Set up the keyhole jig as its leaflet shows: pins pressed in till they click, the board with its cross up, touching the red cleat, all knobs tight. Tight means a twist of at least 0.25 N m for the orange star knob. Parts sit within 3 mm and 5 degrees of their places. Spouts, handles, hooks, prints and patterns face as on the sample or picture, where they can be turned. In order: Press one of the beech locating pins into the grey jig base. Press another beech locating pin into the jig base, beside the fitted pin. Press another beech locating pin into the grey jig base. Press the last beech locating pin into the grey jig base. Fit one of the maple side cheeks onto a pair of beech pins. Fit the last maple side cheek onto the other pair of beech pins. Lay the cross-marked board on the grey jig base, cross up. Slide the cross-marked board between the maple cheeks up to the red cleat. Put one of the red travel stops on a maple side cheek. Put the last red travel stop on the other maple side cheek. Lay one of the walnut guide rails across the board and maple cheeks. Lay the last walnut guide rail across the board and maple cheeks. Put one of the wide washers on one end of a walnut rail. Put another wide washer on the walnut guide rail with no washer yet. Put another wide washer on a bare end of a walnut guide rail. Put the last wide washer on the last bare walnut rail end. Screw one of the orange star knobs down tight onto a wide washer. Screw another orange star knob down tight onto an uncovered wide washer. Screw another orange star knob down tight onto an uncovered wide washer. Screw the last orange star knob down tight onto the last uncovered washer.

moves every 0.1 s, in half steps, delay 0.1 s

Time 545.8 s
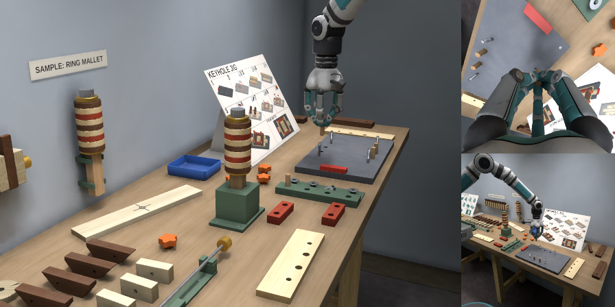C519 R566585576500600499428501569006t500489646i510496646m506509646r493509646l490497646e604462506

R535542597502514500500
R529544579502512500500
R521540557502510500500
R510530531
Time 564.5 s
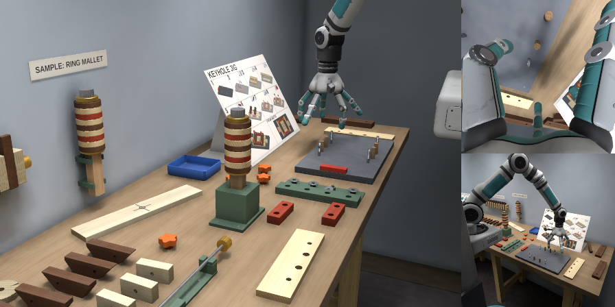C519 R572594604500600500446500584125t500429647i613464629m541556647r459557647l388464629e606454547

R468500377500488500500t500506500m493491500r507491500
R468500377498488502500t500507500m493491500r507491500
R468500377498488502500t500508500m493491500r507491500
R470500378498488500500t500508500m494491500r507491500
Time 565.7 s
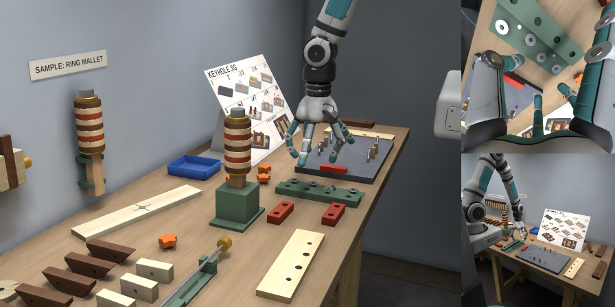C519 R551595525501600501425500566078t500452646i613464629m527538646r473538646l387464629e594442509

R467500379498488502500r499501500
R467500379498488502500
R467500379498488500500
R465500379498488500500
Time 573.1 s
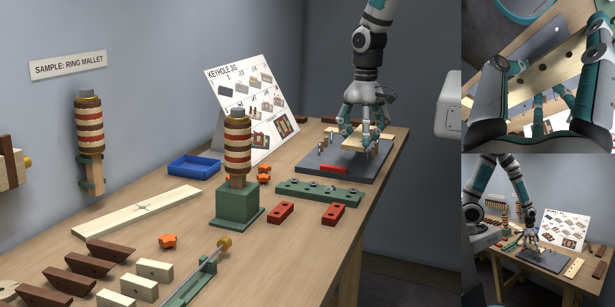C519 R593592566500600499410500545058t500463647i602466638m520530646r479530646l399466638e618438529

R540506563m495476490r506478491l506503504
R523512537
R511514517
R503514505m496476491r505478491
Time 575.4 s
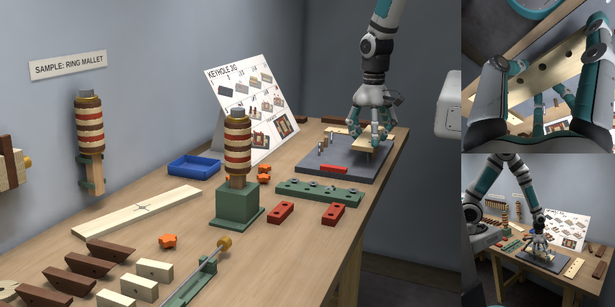C519 R600598578501600500411501545058t500462647i601466638m521530646r479530646l399466638e618443538

R500514500
R502510500
R502506500
hold
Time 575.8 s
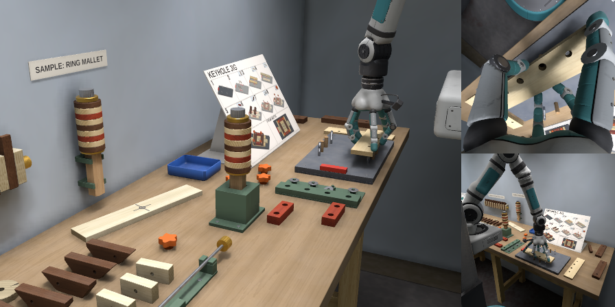C519 R600601578502600499411502545058t500462647i601466638m521530646r479530646l399466638e616445540

Rm499476492r501478493
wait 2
R500504498
R500510498
R502522498
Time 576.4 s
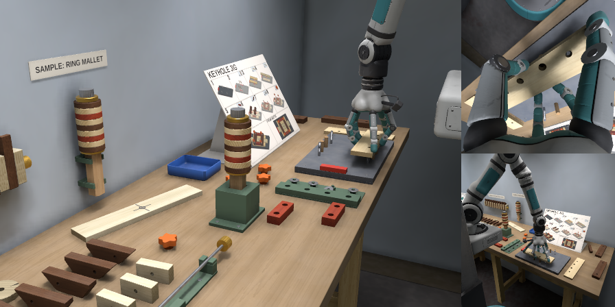C519 R600602578502600499411502545058t500462647i601466638m521530646r479530646l399467638e616446541

R502528498
R502528498
R502524498m500476491r500477492
R502518498
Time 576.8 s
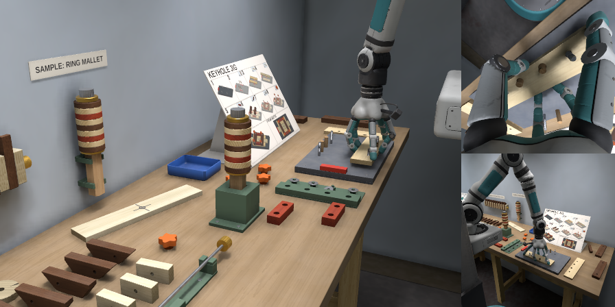C519 R600608578502600499411502545058t500462647i601466638m521530646r479530646l399467638e614450546

R500510498
hold
R502502498
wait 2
Rt500516494i497501502m498489497r502490497l503501502
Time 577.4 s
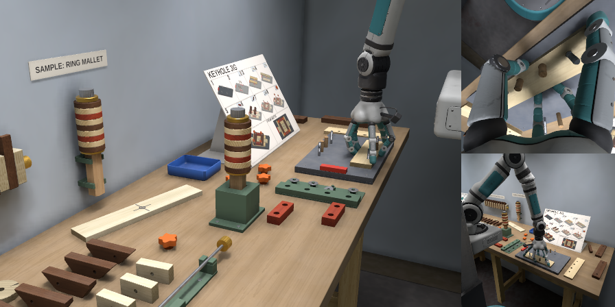C519 R600609578502600499411502545059t500462647i602466638m521530646r479530646l398466638e614451547

R502500498t500501500i500500501m500499500r500499500l500500501
Rt500499500m501500500r499500500
Ri500501500m501500500r499500500
Rt500500499m501500500r499500500l499500499
Rm502501500r498500500l501500500
R500498498t500496500m504504500r496503500l500500499
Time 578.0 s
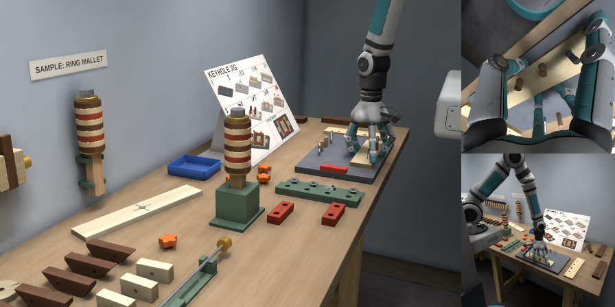C519 R600609578502600499411502545062t500459647i602466638m522531646r478531646l398466638e614451546

R500496498500500500500t500492500i505499496m507508500r493508500l497500498
R502488498t500492500i507499495m506507500r493508500l494499496
R502476502t500496500i509498493m503504500r497505500l491498493
R503458513500492500500r499501500
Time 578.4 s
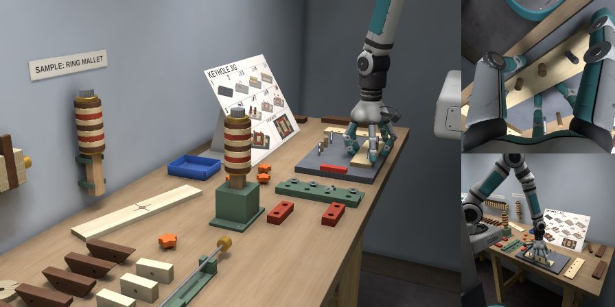C519 R600607578502600499411502545080t500452647i607465634m528538646r472539646l393465634e614449545

R507448528500478500500i504499497
R511446557500458502500l497499497
R515454585500440502500
R520468604500426502500i501500499
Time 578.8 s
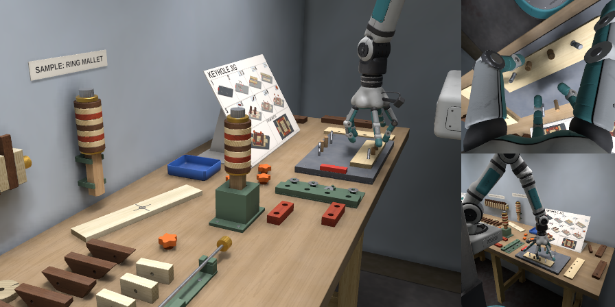C519 R601597587502600499403502523081t500452647i612464630m528539646r471539646l390464632e619446542

R522480615500418500500l497499497
R522490621500414500500i502499498
R522498623500412502500
R522508621500412502500
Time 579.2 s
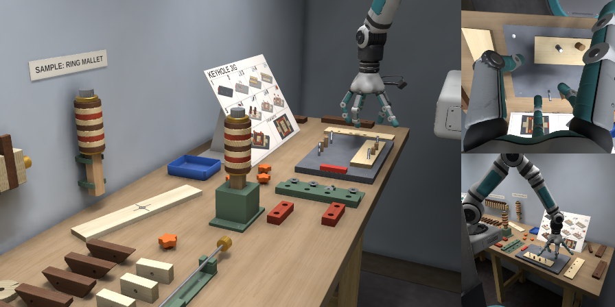C519 R605593612501600499407501464081t500452647i612464630m528539646r471539646l389464631e623453552

R521516617502414500500
R517518599502428500500
R513518576502444502500
R509516545502466500500
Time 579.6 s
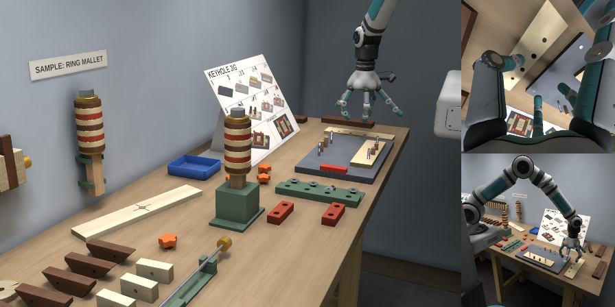C519 R609597636500600499442499419081t500452647i613463629m528539646r471539646l389464631e624466564

R505512517502484500500
R499508504502494500500
R500506500
hold
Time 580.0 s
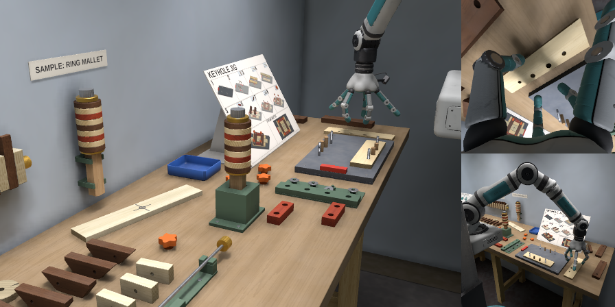C519 R610600640500600499452499412081t500452647i613463629m528539646r471539646l389464631e624469566

hold
hold
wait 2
R501496496
R501496494
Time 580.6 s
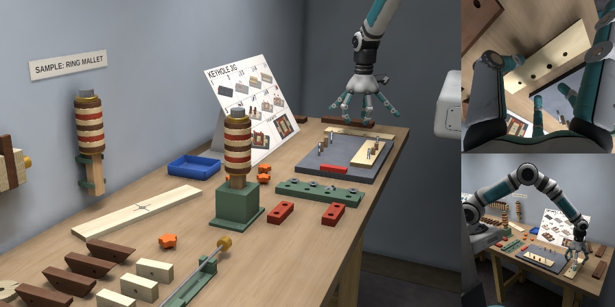C519 R610600640500600499452500412081t500452647i613463629m528539646r471539646l389464631e624469566

hold
hold
hold
R500508498
R500520498
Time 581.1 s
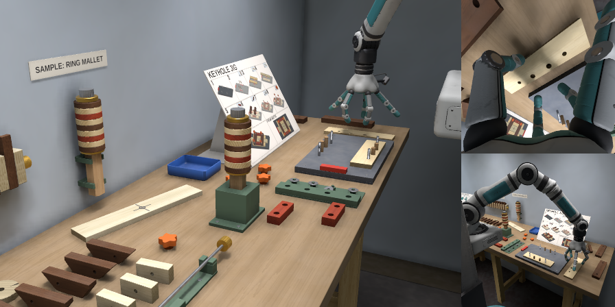C519 R610600640500600499452500412081t500452647i613463629m528539646r471539646l389464631e624470566

R500536498502500500500
R502546498
R503544496
R501534496
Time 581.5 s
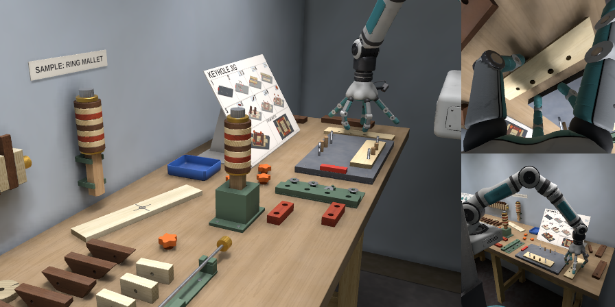C519 R610609640500600500452500412081t500452647i613463629m528539646r471539646l389464631e624475569

R501520496
R501510496
hold
hold
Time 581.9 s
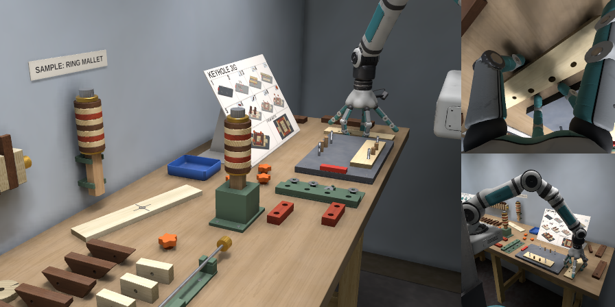C519 R610613640500600500452500412081t500452647i613463629m528539646r471539646l389464631e624477570

hold
R500500498t500504500m498497500r502498500l498499498
Rt500508500m496494500r504495500
Rt500510500m494492500r506492500
Rt500511500m494491500r507491500
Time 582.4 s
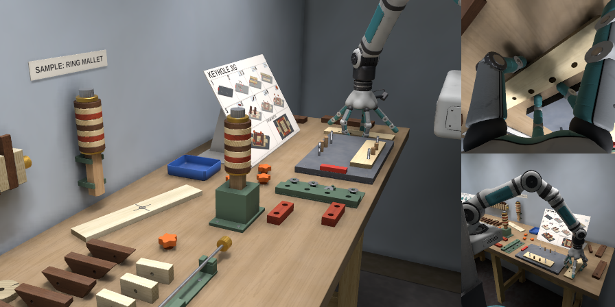C519 R610614640500600500452500412072t500457647i613463629m526535646r474536646l388464630e624477570

Rt500503500m497496500r506492500
Rt500502499m500499500r500499500
Rt500512495i498501502m495492497r504493497l501500501
Rt500523490i495502504m489485493r509486493l504501504
R502492498t500529486i493502506m486480490r514481490l507502506
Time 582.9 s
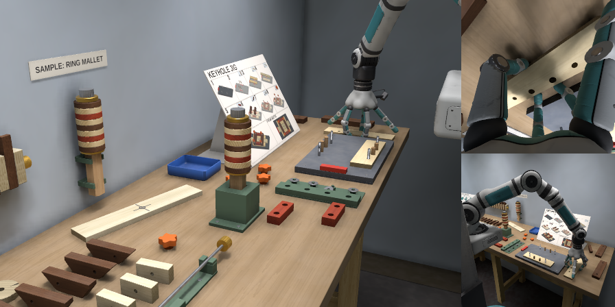C519 R610614640500600500452500412061t500462647i612464630m522531646r478531646l388463630e624477570

R500482498t500528487i494502505l507503506
R494464491500506500500i494502505m489479491r511480492l506502505
R486450479500516500500i494502505m490479491r509479492l506502505
R473442460500534500500i494502504l506502505
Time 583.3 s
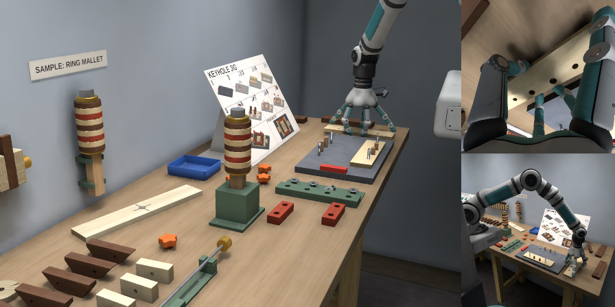C519 R609609639500600500449500414058t500463646i605466636m520531646r481531646l394466636e623472568

R459442443500550500500i494502504m491478491r508479491
R448446426500564500500i494502504
R441454419500572500500
R439456416498574500500i494502504m492478491
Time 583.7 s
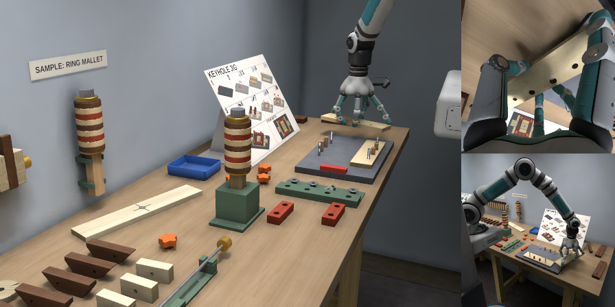C519 R600598626500600501420501441058t500463646i604466637m520531646r480531646l396466636e619459557

R438458416498576500500
R438464414500576500500r507478491
R440472414500576502500
R441486419498574502500t500527488i494503504m493477491
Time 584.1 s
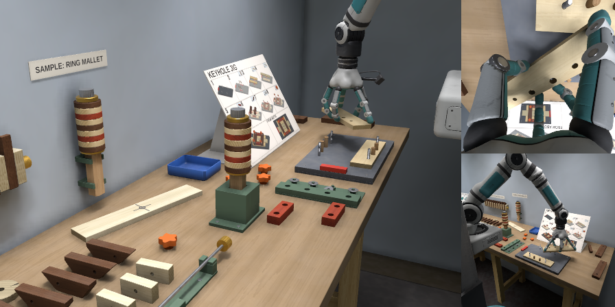C519 R586590608501600501400501493058t500463646i603466637m520531646r480531646l396466636e613450545

R444502423498570500500
R454516437500556500500i494503504r506478492
R468522455500540502500
R485520474500524502500t500528487i494503504m493478491r505478492
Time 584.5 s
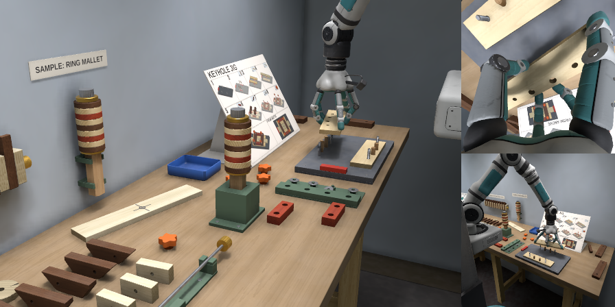C519 R575591593501600501407500538058t500462646i601467638m520530646r480530645l396465636e608448540

R494518489
R498514498500502500500
R502512500
R502508498
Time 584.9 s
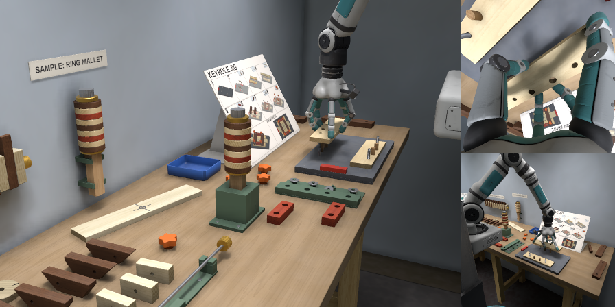C519 R573595591501600500411500545058t500462646i601467638m520530646r480530646l396465636e606450541

R502504498500500502500m494478491r504478492
hold
hold
Rm495477491r503478492
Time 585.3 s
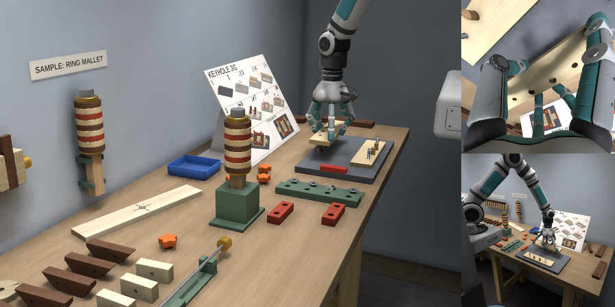C519 R574597591500600500411500545058t500462646i601467638m521530646r480530646l396465636e606451542

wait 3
R502498500
hold
Ri494503504m496477491r502478492
hold
hold
R500502500498500498500
R500508500496502497500m497477491r501478492
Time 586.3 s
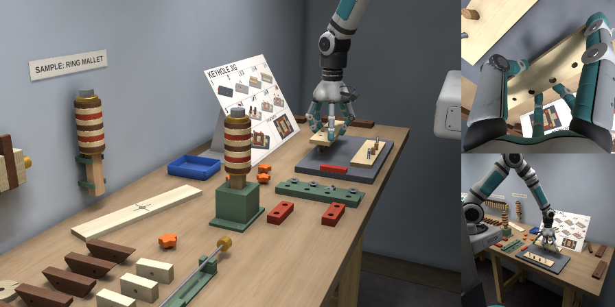C519 R574597591500600500411500545058t500462646i601467639m521530646r480530645l396465636e606451542

R500516498
R502522498
R502526498
R502530498
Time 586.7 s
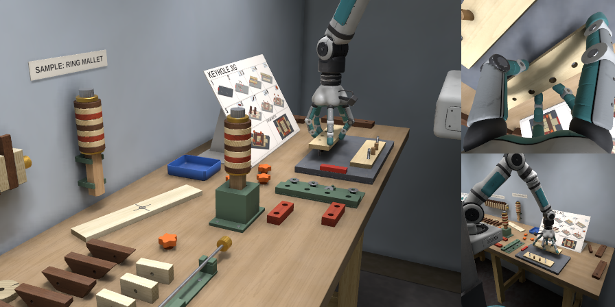C519 R574602591501600498411502545058t500462647i601467639m521529646r480530645l396465636e604454545

R502534498i494503504r500478493
R502532500
R502524500
R500514498m498478492r499478493
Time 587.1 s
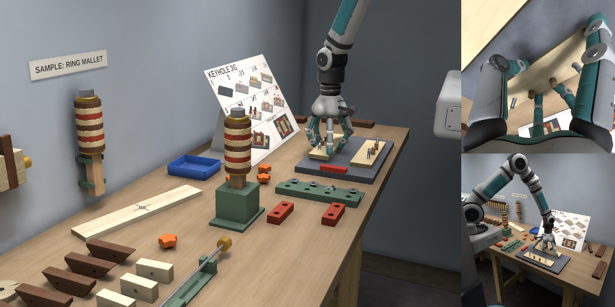C519 R574609591501600498411502545058t500462647i601467639m521529646r480530646l396465636e602459548

R502506498
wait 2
Rt500522491i496502503m495485494r502484495l502502502
R502500498t500508498i498501501m500494499r500494499l501501501
Rt500499500i499500500m501500500r499500500l501500500
Ri499500500m501500500r499500500l501500500
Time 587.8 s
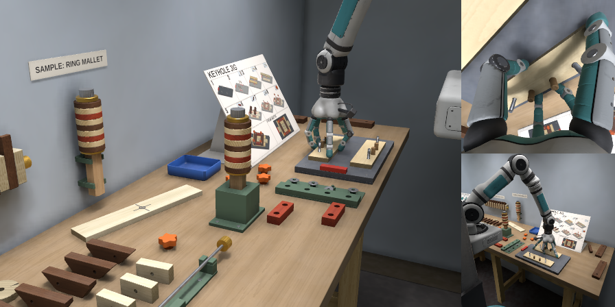C519 R574609591501600498411502546059t500461647i601467638m521530646r480530646l395465636e602459549

Ri500500501m501500500r499501500
R500500498t500500499i499501501m501501500l498500499
Rt500498500i499501501m502502500r497502500
R502496498t500494499i501500499m505506500r494505500
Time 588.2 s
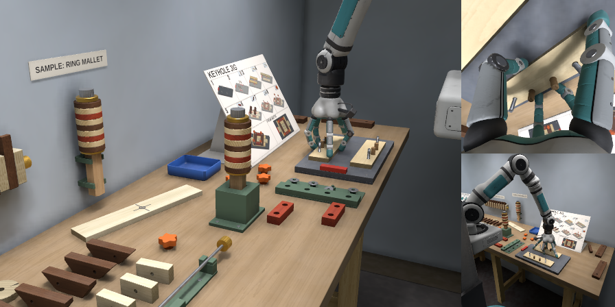C519 R574609591501600498411502546063t500459647i602466638m522531646r479532646l396465637e602459549

R502488498t500493499i505499496m507508500r492507500l492499493
R499480496500500500500t500496500i510498492m504505500r495505501l494500495
R484468487l496499496
R467462473500502500500i506498495l496499496
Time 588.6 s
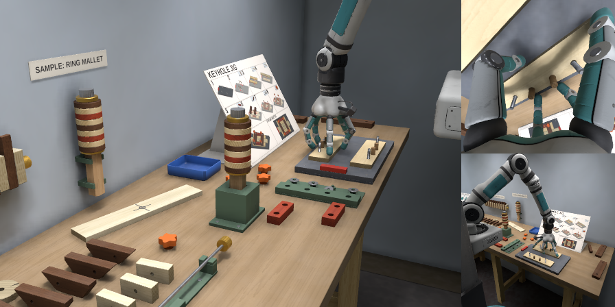C519 R573606591501600498411502545079t500453646i608465633m528538646r472538646l393465635e602456546

R442468454500504500500l497499497
R421480435500506500500
R405488426500506500500
R401492423500506500500
